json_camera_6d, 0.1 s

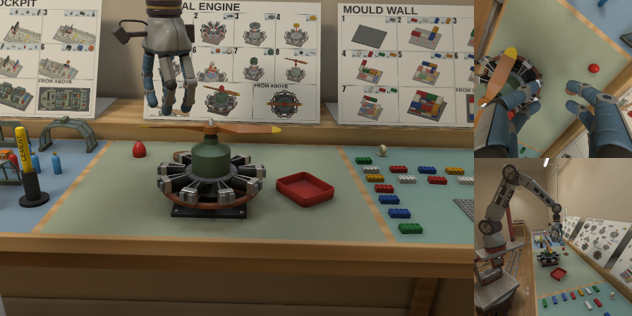R -124 -102 738, -2 92 40, -55 -34 76, 42, tips 19 -29 146, 18 29 147, -18 29 147, -18 -29 146. Base. Camera 355, 2 -92 -40
{"arm": {"position": [-0.124, -0.102, 0.738], "rotation": [-0.832, 0.207, -0.515, -0.555, -0.340, 0.759], "gripper": 0.042, "thumb": [0.019, -0.029, 0.146], "index": [0.018, 0.029, 0.147], "middle": [-0.018, 0.029, 0.147], "ring": [-0.018, -0.029, 0.146]}, "base": [0.000, 0.000, 0.000]}

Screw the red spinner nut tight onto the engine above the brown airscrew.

{"arm": {"position": [-0.159, -0.098, 0.781], "rotation": [-0.686, 0.285, -0.670, -0.727, -0.290, 0.622], "gripper": 0.042, "thumb": [0.019, -0.029, 0.146], "index": [0.018, 0.029, 0.147], "middle": [-0.018, 0.029, 0.147], "ring": [-0.018, -0.030, 0.147]}, "base": [0.000, 0.000, 0.000]}
